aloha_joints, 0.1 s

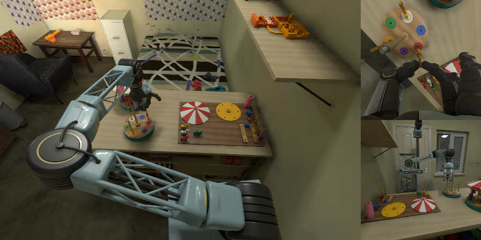R joints -80 71 -83 98 70 76 25, 659 358 215, 7 -6 -100, 76 -64 9, 2, tips 0 -15 176, 30 100 175, 0 11 178, -30 96 176. Torso joints 536. Camera 15 199 900, 61 -5 -79, -8 -100 0
[-1.389, 1.246, -1.451, 1.710, 1.225, 1.329, 0.428, 0.02, 0.000, -0.015, 0.176, 0.030, 0.100, 0.175, 0.000, 0.011, 0.178, -0.030, 0.096, 0.176, 0.536]

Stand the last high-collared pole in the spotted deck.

[-1.386, 1.254, -1.432, 1.708, 1.242, 1.311, 0.433, 0.00, 0.000, -0.007, 0.172, 0.030, 0.100, 0.175, 0.000, -0.001, 0.173, -0.030, 0.096, 0.176, 0.536]
